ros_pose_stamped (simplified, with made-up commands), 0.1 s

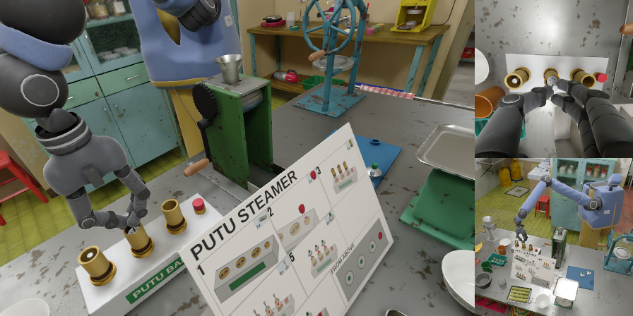R 162 -1043 188, 2 8 -100, 63 77 8, 0, tips 0 -11 176, 15 13 179, -15 5 176. Base. Camera 470 -1295 529, -23 77 -59, 97 20 -11
pose: {position: {x: 0.1619, y: -1.0428, z: 0.1882}, orientation: {x: -0.336, y: -0.941, z: -0.043, w: 0.003}}
gripper: {position: 0.0000}
thumb: {thumb_x: 0.0000, thumb_y: -0.0113, thumb_z: 0.1763}
index: {index_x: 0.0152, index_y: 0.0131, index_z: 0.1787}
middle: {middle_x: -0.0152, middle_y: 0.0053, middle_z: 0.1760}
base: {forward: 0.0000, left: 0.0000, turn_left: 0.000}

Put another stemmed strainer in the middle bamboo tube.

pose: {position: {x: 0.1616, y: -1.0423, z: 0.1827}, orientation: {x: -0.336, y: -0.941, z: -0.042, w: 0.003}}
gripper: {position: 0.0005}
thumb: {thumb_x: 0.0000, thumb_y: -0.0059, thumb_z: 0.1739}
index: {index_x: 0.0152, index_y: 0.0032, index_z: 0.1748}
middle: {middle_x: -0.0152, middle_y: 0.0054, middle_z: 0.1759}
